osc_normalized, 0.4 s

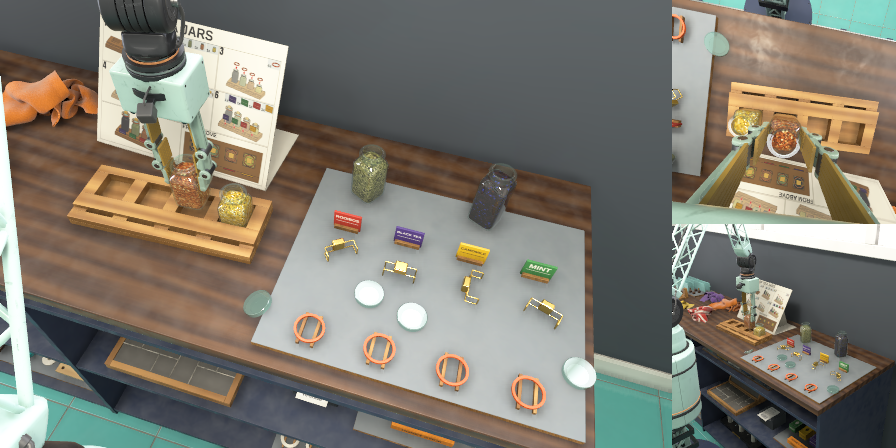R 623 163 946, 0 0 -100, -5 100 0, 57. Base. Camera 50 -271 1656, 60 15 -78, 29 -96 4

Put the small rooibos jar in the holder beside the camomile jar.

[0.003, 0.004, -0.088, 0.000, 0.000, 0.000, 0.46, 0.000, 0.000, 0.000]
